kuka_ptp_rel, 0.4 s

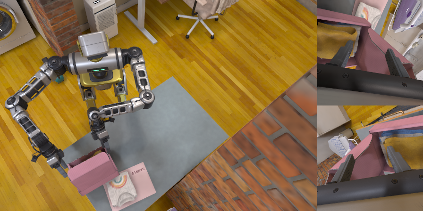R joints 83 51 -70 86 79 -60 -72, 626 -233 236, 63 33 -71, -70 -15 -69, 70. L joints 91 6 -81 88 45 -99 7, 550 -16 236, 69 14 -71, 64 33 69, 70. Torso joints 435. Base. Camera 922 80 1546, -39 16 -90, 21 97 8

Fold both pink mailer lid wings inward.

R: PTP_REL {A1 -0.06, A2 1.99, A3 0.44, A4 3.05, A5 0.03, A6 -0.64, A7 1.24}
R: GRIP(69.7)
L: PTP_REL {A1 0.17, A2 -0.18, A3 0.43, A4 2.04, A5 0.38, A6 -1.90, A7 1.32}
L: GRIP(69.7)
